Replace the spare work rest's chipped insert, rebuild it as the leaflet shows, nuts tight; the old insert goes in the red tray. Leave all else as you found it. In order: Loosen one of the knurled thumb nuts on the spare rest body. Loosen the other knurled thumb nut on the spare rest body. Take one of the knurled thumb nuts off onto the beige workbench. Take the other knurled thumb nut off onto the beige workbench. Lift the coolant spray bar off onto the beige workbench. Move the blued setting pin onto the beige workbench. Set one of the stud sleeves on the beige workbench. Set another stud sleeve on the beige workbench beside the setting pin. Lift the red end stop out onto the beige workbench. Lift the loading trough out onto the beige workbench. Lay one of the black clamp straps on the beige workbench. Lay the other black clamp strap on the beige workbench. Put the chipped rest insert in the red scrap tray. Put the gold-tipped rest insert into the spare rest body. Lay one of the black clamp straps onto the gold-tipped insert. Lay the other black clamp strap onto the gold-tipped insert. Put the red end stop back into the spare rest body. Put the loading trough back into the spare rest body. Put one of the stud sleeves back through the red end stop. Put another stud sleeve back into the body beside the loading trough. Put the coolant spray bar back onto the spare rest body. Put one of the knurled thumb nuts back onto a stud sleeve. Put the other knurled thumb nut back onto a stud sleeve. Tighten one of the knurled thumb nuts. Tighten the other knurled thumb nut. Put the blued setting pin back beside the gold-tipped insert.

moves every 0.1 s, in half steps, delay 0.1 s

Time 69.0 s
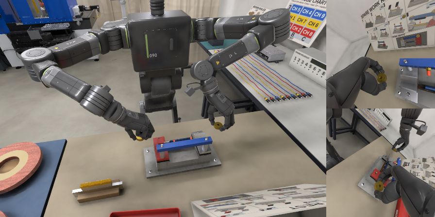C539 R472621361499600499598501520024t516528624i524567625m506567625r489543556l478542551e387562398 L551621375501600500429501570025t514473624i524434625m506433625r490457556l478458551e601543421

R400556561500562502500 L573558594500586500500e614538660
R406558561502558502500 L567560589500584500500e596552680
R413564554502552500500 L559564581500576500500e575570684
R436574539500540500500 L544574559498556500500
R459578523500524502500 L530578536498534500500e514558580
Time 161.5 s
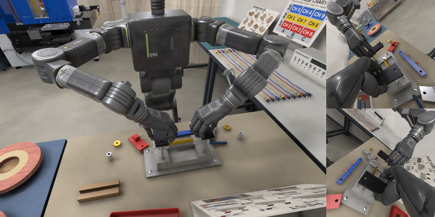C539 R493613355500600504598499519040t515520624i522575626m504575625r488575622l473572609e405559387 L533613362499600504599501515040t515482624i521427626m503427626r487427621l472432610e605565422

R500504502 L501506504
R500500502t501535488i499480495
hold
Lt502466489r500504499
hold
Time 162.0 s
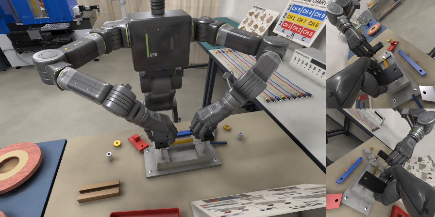C539 R493615355500600504598499519040t515520624i521575626m504575625r488575622l473572609e405560387 L534615362499600504599501515040t515482624i521427626m504427625r487426622l472432610e605566422

hold
R499502504 L497502504
R501514506 L497512504
R501526506 L499526506498500500500e500508500
R499536504 L499536504e500510500
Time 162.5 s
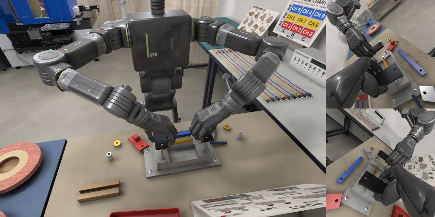C539 R494617355500600504598499519040t514520624i521575626m504575625r488575622l473572609e405561387 L533617362499600504599501515040t515482624i521427626m504427625r487427621l472432610e605567422

R499538504 L499538504
R499536504 L499536504t503465489
R499528504 L499528504
R499522504 L499522504
R499514504e504504499 L499514504
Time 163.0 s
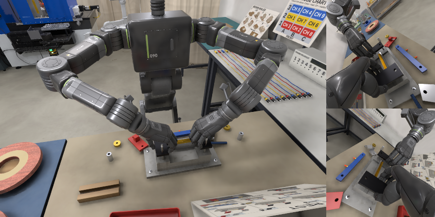C539 R494627355500600504598499519040t514520624i521575626m504575625r488575622l473572609e406566387 L533627362499600503599501515040t515482624i521427626m504427625r487427621l472432610e605571422

R499510504e504502499 L499510504
R499504504e504502499 L499506504
Re504506499
hold
hold
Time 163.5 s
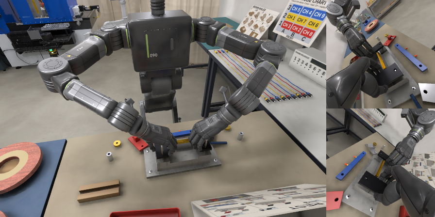C539 R494630355500600504598499519040t514520624i521575626m504575625r488575622l473572609e406568387 L533630362499600503599501515040t515482624i521427626m504427625r487427621l472432610e604572422

R499504504 L499504504502500500500
R500510502 L500510502
R500516502502502500500 L500516502504500501500
R500516502 L499516504
R499516504 L499516504
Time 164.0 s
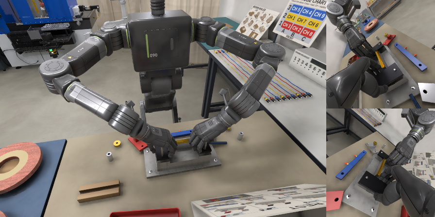C539 R494633355500600505598499518040t514520624i521575626m504576625r488575622l473572609e407569387 L534633362499600505599501515040t515482624i521427626m504427625r487427621l472432610e604573422

R501514504t501528492i500485497m500492498r500496499 L499516504t501473493i499514497m500509497r501503500
R501506504t500510498i500495499m500497499r500499500 Lt500491498i500505499m500503499r500501500
R499500504t500499500i500501500m500501500r500501500l500501500 Lt500501500i500499500m500499500r500499500l500499500
Rt500499500i500501500m500501500r500501500l500502500 L500500502t500501500m500499500r500498500l500498500
Rt500499500i500502500m500502500r500502500l500503500 Lt500501500i500498500m500498500r500498500l500497500
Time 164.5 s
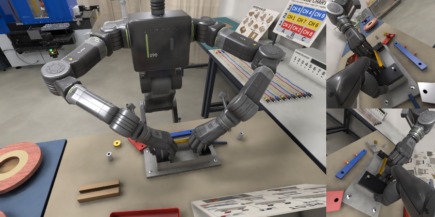C539 R494635355500600505598499518043t514518624i521577626m504577625r487577622l473573609e407571387 L533635362498600505599501515044t515484624i521425626m504426625r487426622l472431610e603575422

Rt500498500i500502500m500502500r500502500l500503500 Lt500501500i500498500m500498500r500497500l500497500
Rt501494500i500506500m500505500r500505500l500507500 Lt500505500i500494500m500494500r500495500l500493500
Rt501491500i500509500m500507500r500507500l500507500 Lt500507500i500491500m500493500r500492500l501488500
Rt501494500i500509500m500505500r500504500 Lt500504500i500494500r500495500
Rt500498500i500507499m500501500r500501500l500504500 Lt500501500l500493499
Rm500498500l500503500 Lt500499500
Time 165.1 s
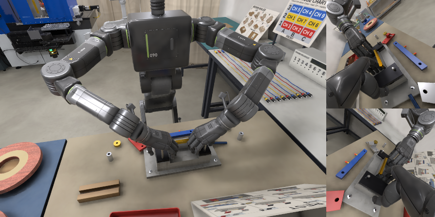C539 R494636355500600505598499518060t515510625i521586626m504584625r487584622l473581609e407571387 L533636362499600505599501515058t515490624i521417626m504418625r487418622l473418610e603575422

Rt500501500
Ri501500500 Lt500499500
Ri501499500
Ri501498500
Ri500497500
R500490502e500488498 L499490504
R500476502i500497501 L499476504
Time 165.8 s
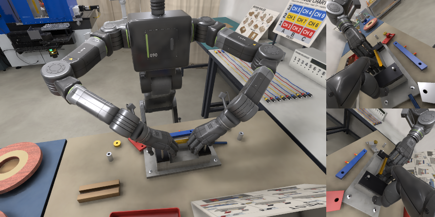C539 R494636355500600505598499518059t515511625i521587625m504582625r487583622l473584609e407571387 L533636362499600505599501515057t515489624i521417626m504417625r487418622l472415609e603575422

R495458507498498498500 L503458509498502500500
R485440516496492499500 L509438518496508499500e515468509
R465442534492482499500i500499500 L521440544492518499500e530470526
R439456558488466498500i500499500 L537456578488532498500e550478551
R419478577485456495500i500498500 L549478602484542499500i501501500e560494572
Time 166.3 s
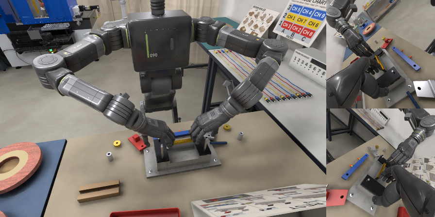C539 R489624359501600501596499526057t515511625i521584626m504582625r487583622l473584609e403565389 L536624368500600501600500507057t515489624i521417626m504417625r487418622l472415609e607570425

R410484584483452493500 L555486611482546501500e562496584
R417498577485454493500 L551498602483542503500e552502582
R432518561489462494500 L542516583486536501500e538508570
R454546541492474497500 L529544554491526503500e522516547
R476572520 L516574527e507524519
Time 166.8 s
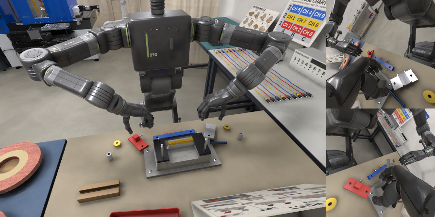C539 R470625377508599489580500560057t515511625i521583626m504582625r487583622l473584609e384565401 L548624391497599486596499472057t515489624i521418626m504417625r487418622l472415609e621569444

R493576505500496500500 L505576507
R500558500 L500558500
R500532500 L500532500
R499512504
R499502504 L499502504498500500500
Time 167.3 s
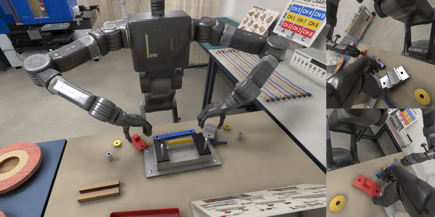C539 R468639378509599489578500562057t515511625i521583626m504582625r487583622l473584609e383571403 L550639393496599487595500469057t515489624i521418626m504417625r487418622l472415609e621575446

hold
hold
R500514500 L502512500
R500528502 L502528500
R500540502 L502538500
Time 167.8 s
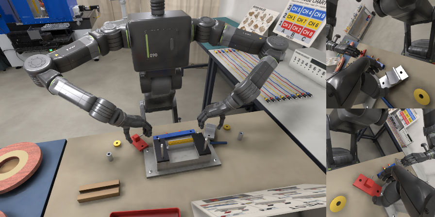C539 R468641378509599489578500562057t515511625i521583626m504582625r487583622l473584609e383572403 L550641393496599486595500469057t515489624i521418626m504417625r487418622l472415609e621575446

R500538502 L502538502
R500536502 L500534502
R499528504 L500528502
R499516504 L500516502500502500500
hold
